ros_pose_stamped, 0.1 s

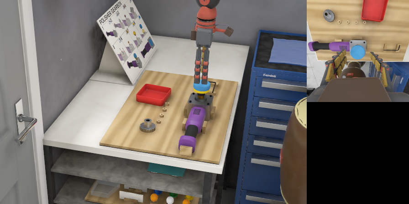R 506 -88 179, 0 0 -100, 0 -100 0, 82. Base. Camera 385 1549 943, 15 -87 -48, -98 -19 2
pose: {position: {x: 0.5056, y: -0.0877, z: 0.1785}, orientation: {x: 1.000, y: 0.001, z: -0.002, w: 0.000}}
gripper: {position: 0.0824}
base: {forward: 0.0000, left: 0.0000, turn_left: 0.000}

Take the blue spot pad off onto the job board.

pose: {position: {x: 0.5052, y: -0.0879, z: 0.1742}, orientation: {x: 1.000, y: 0.001, z: -0.002, w: 0.000}}
base: {forward: 0.0000, left: 0.0001, turn_left: 0.000}
